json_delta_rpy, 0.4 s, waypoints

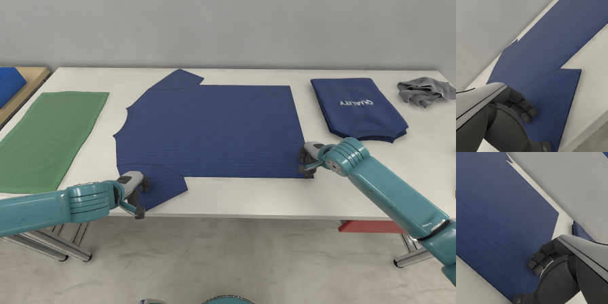R 527 -248 816, 1 0 -100, 100 -2 1, 44, tips 15 17 124, 21 76 125, 4 76 125. L 419 250 816, 0 0 -100, -100 2 0, 44, tips 15 -18 124, 21 -76 125, 4 -77 125. Base. Head 0 52. Camera 130 0 1395, 62 0 -78, 0 -100 0

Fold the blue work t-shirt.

{"right": {"position": {"x": -0.3, "y": -0.1, "z": -2.1}, "rotation": {"roll": 0.0, "pitch": 0.2, "yaw": 0.0}, "grip": 0.32, "thumb": {"thumb_x": 0.6, "thumb_y": 11.7, "thumb_z": -1.5}, "index": {"index_x": -0.1, "index_y": -8.9, "index_z": -0.7}, "middle": {"middle_x": 0.0, "middle_y": -3.5, "middle_z": 0.0}}, "left": {"position": {"x": 0.0, "y": 0.0, "z": -1.7}, "rotation": {"roll": 0.0, "pitch": 0.2, "yaw": 0.0}, "grip": 0.36, "thumb": {"thumb_x": 0.5, "thumb_y": -8.9, "thumb_z": -1.0}, "index": {"index_x": 0.0, "index_y": 5.7, "index_z": -0.5}, "middle": {"middle_x": -0.3, "middle_y": 2.4, "middle_z": -0.2}}}
